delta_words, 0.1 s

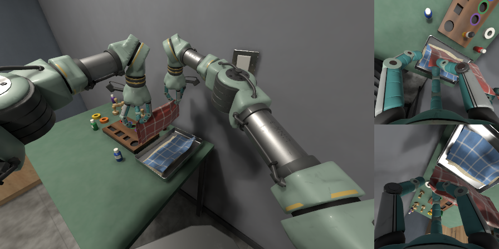R -59 304 631, -8 96 26, -61 16 -77, 20, tips 0 -36 147, 8 2 146, -9 4 146. L -186 304 467, -16 98 10, -38 -16 91, 23, tips 0 8 146, 35 -20 147, -8 -6 146. Base. Head -19 35. Camera 533, 0 58 82, 100 0 0

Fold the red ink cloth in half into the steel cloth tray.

R left 2 up 1 near 1 tipaway 0 close 15t500499500i495500498m505498497 L left 2 up 1 near 1 tipaway 0 close 15t500496498i501500500m504504498 B501496502
